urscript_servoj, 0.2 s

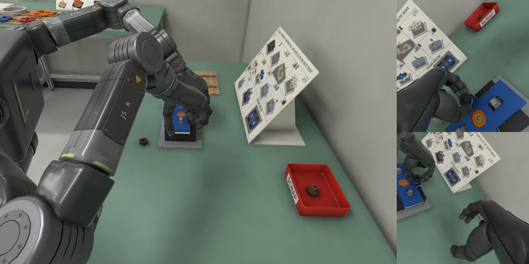R joints 96 56 -61 117 77 -88 42, 482 -210 187, 0 0 -100, 96 28 0, 56, tips 15 12 125, 24 82 125, 6 82 125, -10 40 66, -21 39 59. L joints 110 24 -100 96 71 -61 57, 555 4 88, 0 1 -100, -92 40 1, 18, tips 15 -29 124, 23 -63 125, 5 -62 125, -10 -40 62, -21 -40 56. Torso joints 212. Base. Camera 378 -688 557, 22 76 -62, 97 -24 4
servoj([1.6710, 0.9838, -1.0699, 2.0349, 1.3353, -1.5295, 0.7250]) # right
rq_move(108) # right
set_thumb([0.015, 0.012, 0.125]) # right
set_index([0.024, 0.082, 0.125]) # right
set_middle([0.006, 0.082, 0.125]) # right
set_ring([-0.010, 0.040, 0.066]) # right
set_little([-0.021, 0.039, 0.059]) # right
servoj([1.9199, 0.4159, -1.7483, 1.6777, 1.2384, -1.0637, 0.9906]) # left
rq_move(206) # left
set_thumb([0.015, -0.029, 0.124]) # left
set_index([0.023, -0.063, 0.125]) # left
set_middle([0.005, -0.062, 0.125]) # left
set_ring([-0.010, -0.040, 0.062]) # left
set_little([-0.021, -0.040, 0.056]) # left
set_torso([0.212])
set_base([0.000, 0.000, 0.0000])

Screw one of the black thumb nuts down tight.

servoj([1.6689, 0.9845, -1.0708, 2.0349, 1.3342, -1.5277, 0.7245]) # right
rq_move(107) # right
set_thumb([0.015, 0.011, 0.125]) # right
set_index([0.024, 0.083, 0.125]) # right
servoj([1.8758, 0.4690, -1.7085, 1.6020, 1.4886, -0.9049, 0.4153]) # left
rq_move(247) # left
set_thumb([0.019, -0.062, 0.110]) # left
set_index([0.021, -0.046, 0.119]) # left
set_middle([0.005, -0.048, 0.118]) # left
set_ring([-0.010, -0.040, 0.059]) # left
set_little([-0.021, -0.040, 0.055]) # left
